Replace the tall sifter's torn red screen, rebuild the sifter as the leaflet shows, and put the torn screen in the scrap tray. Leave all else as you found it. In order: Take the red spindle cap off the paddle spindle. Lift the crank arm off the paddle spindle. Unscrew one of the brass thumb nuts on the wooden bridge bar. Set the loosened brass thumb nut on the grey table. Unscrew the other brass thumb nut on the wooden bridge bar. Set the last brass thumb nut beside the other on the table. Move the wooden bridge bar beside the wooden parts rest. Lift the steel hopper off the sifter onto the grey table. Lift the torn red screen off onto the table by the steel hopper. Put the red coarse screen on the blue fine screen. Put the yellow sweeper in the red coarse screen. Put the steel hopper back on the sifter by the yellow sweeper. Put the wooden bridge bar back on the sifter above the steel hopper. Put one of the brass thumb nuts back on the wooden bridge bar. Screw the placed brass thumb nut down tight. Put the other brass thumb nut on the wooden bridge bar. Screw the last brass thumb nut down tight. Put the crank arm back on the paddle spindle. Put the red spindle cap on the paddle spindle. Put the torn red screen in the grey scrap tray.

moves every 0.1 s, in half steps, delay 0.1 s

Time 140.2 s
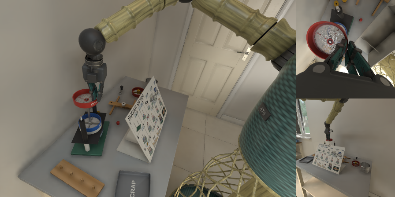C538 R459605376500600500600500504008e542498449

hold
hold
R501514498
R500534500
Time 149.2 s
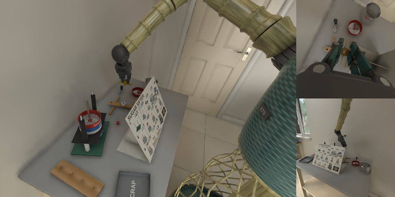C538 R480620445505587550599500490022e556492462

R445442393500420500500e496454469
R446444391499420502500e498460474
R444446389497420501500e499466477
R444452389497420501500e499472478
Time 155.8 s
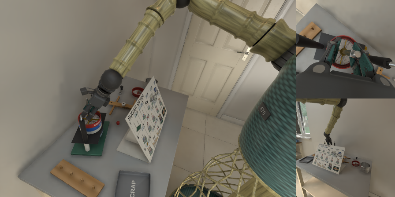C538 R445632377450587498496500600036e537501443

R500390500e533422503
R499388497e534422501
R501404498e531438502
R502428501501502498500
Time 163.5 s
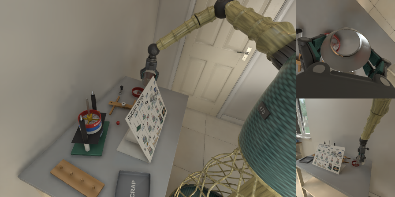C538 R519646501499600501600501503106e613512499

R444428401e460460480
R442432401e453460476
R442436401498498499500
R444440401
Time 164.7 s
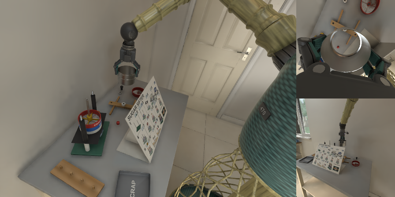C538 R482607436500600500600500503106e578485476

R441456394
R441460394
R439464391e434486432
R437470391499498502500e435494430
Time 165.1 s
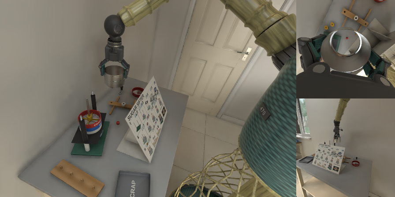C538 R468598413500600501600500503106e563480462

R437474391e436496426
R437480391e437502424
R442488396
R449498411
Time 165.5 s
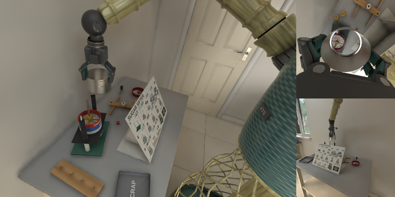C538 R456593393500600501600500504106e549479446

R461504432
R475508454
R485504474
R493502489
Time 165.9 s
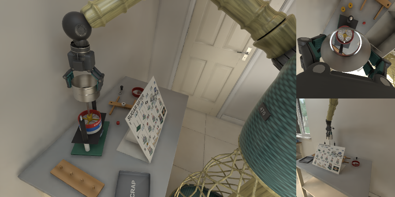C538 R447594376500600500600500504106e539481433

hold
hold
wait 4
R499500502
hold
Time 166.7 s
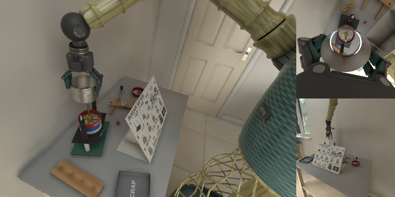C538 R447595376500600500600500504106e538482432

hold
R503498499
R503500499e500508506
R500512500e496514505
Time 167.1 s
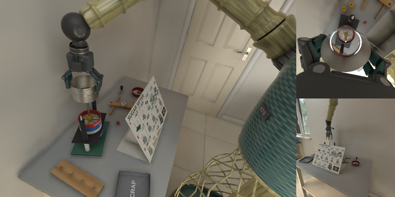C538 R447595376500600500600500504106e538482432

R500530500
R500558500
R500580500
R500592500e476552496
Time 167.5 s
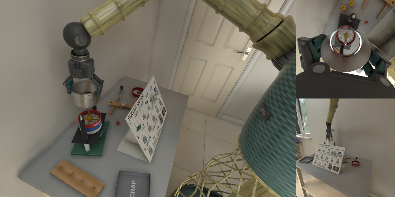C538 R447604376500600500600500504106e537486432

R499594502
R501582503
R499564502
R500544500
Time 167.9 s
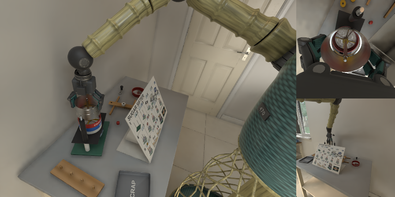C538 R446623377500600500600500504106e531497431

R503530499500500500500
R501516496
R502508494
hold
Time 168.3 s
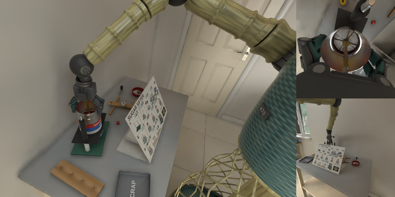C538 R446629376500600500600500504106e529501429

hold
hold
R500498500500500500510
hold
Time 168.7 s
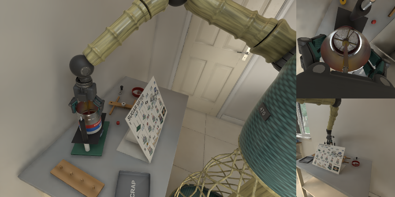C538 R447629376500600500600500504106e529501429

hold
hold
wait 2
R501488498
R501470498e508488509
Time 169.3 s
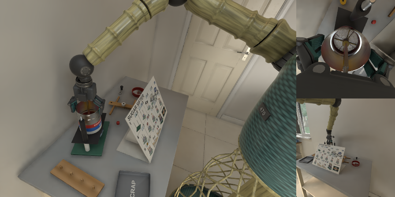C538 R447629376500600500600500504112e529501429

R500440500
R502418501
R501404498
R501410498e522456509
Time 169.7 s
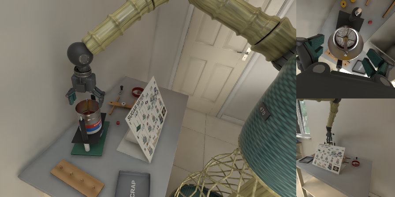C538 R447615376499600500600501504112e532494431

R500432500
R499462502
R498482499
hold
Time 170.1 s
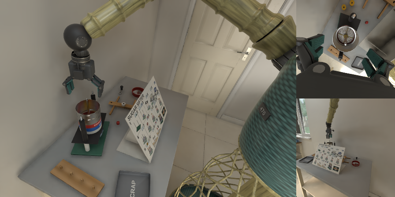C538 R447602376499600500600501504112e536486432

R501500498
hold
R501500503500500500460
R505500510500504500460
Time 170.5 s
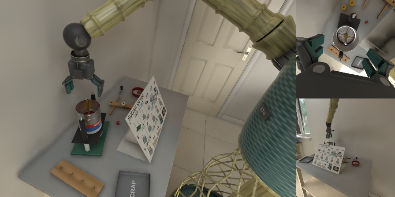C538 R447602376500600500600500504112e536486432

R510500520500512500460
R520500540500522500460
R532502563500532500469e531484540
R542506588498544499500e543482554
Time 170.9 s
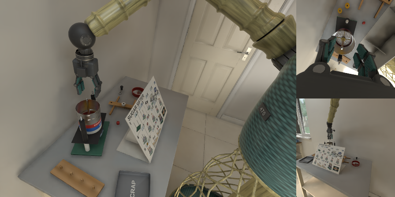C538 R450602383500600500600500492059e539484435

R550516603498554499500e548480558
R552528610500560500500e549484556
R552540608501560498500e542492550
R551556606501560498500e534502543
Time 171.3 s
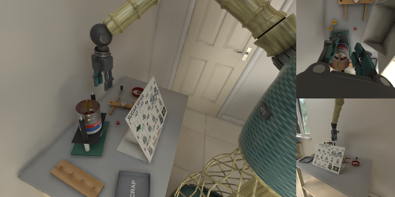C538 R461607405499600500588500453048e549480447

R549568601501562498500e526508536
R546582591501562498500e512520527
R540590583500562500500e502528520
R535600573500560500500e490536511
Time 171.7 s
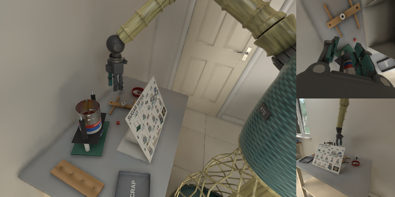C538 R471623426500600500558500419048e554482455

R532606568500560500500e483544507
R527610558502560501500e475550500
R524606548503556499500
R519594538500548500500
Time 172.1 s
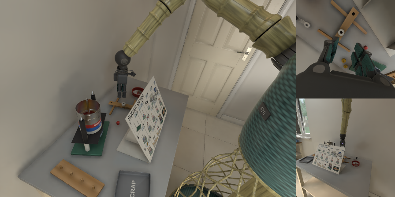C538 R477646440500600500516500401048e551492457

R513574525500538500500
R509550516502526501500
R506530508502516501500
R501512503
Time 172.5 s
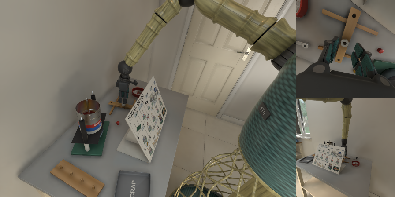C538 R480660445500600500492500400048e546502456

R502504501
hold
hold
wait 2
R499498497
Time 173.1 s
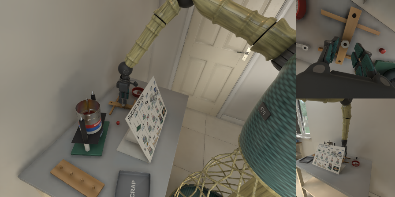C538 R480662445500600500489500401048e545503455

hold
hold
hold
R500510500
R499522502500502500500
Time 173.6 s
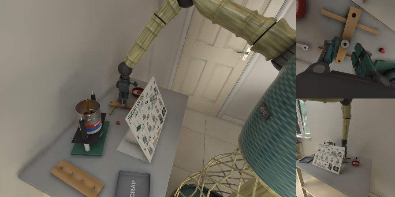C538 R480662445500600500489500401048e545503455

R499538502
R499546502e489542501
R500542500
R500526500
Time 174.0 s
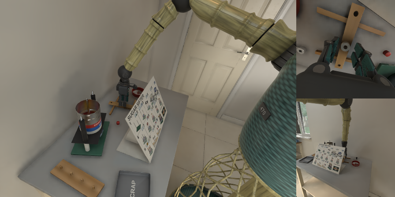C538 R480669446500600500488500401048e543509455

R501512498
hold
hold
R501500498500500500460
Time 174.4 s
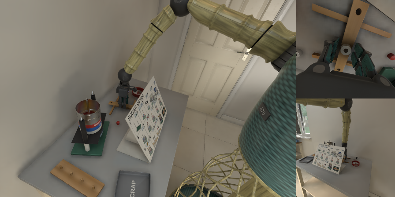C538 R480673446500600500488500401048e542512455

R501500498500500500460
R501498498500500500460
R500498500500500500490
R500498500500500500490
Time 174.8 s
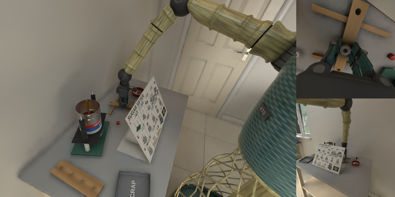C538 R480673446500600500488500401031e542512455

R500500500500500500490
hold
hold
R501498498
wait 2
R500488500
R501476498500498500500
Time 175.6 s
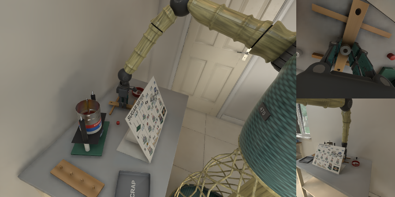C538 R480673446500600500488500401031e542512455

R499454497500490500500
R499432497500480500500
R497408495500466500500e537440523
R497392491500458500500e547434528
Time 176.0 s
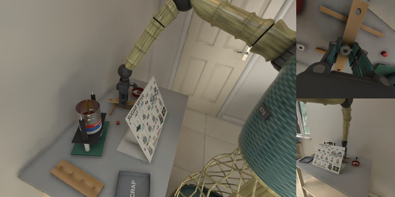C538 R480664446500600500496500400031e545505456

R494380485500452500500e549432525
R491378478501450498500e549434518
R485378468501450498500e542440512
R480382458501450498500e536448506
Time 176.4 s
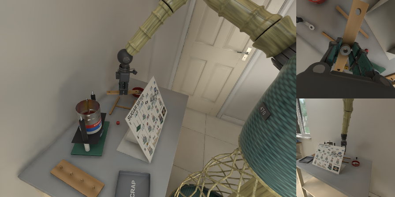C538 R478639443499600500530500405031e555490461

R473386447500448500500e524454497
R471396435500448500500e512462489
R463408422501450498500e497470478
R458424410501450498500e483482469
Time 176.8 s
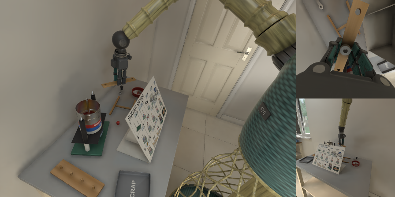C538 R473615432499600500564501423031e561479460

R453440400500450500500e471490461
R449454392500450500500e460498455
R448472390500450500500e449510449
R445486387498450499500e442520445
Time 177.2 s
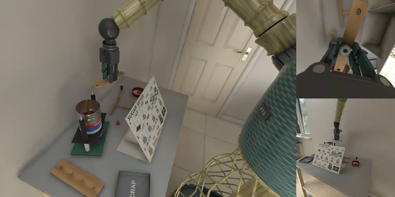C538 R463601411500600501588500452031e555477452

R446502389498452499500e441528442
R451510395499454502500e443532443
R460514413499462502500
R468514432499470502500
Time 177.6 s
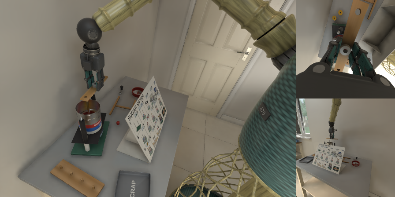C538 R452600388501600500599499487031e542482439

R481512456499480502500
R489508475499488502500
R495504490499494502500
hold
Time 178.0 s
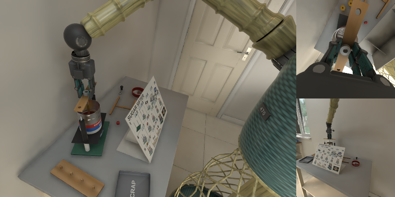C538 R447603377500600500600500504031e536486432

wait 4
R500500500
hold
hold
hold
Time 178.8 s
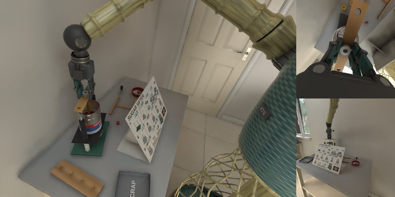C538 R446603376500600500600500504031e536486432

R502502501
R502506501
R503510499
R501510498
R501510498
